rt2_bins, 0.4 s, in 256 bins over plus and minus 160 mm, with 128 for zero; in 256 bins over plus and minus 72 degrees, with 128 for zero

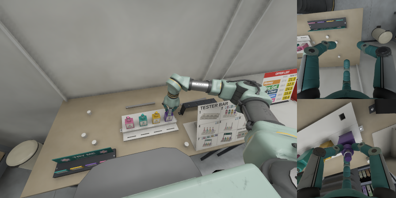R 471 -233 955, 0 -2 -100, -81 -59 1, 24, tips 0 -17 146, 19 11 146, -17 11 146. L 335 461 1223, -1 0 -100, -42 91 0, 58, tips 0 37 147, 32 -18 146, -33 -18 147. Base. Head -12 48. Camera 103 -15 1520, 66 -14 -74, -21 -98 0

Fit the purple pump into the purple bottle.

0 129 127 128 128 128 50 238 129 127 129 127 128 128 128 128 128 128 128 128 128 128 128 151 128 128 128 128 128 128 128 128 128 128 128 128 128 128
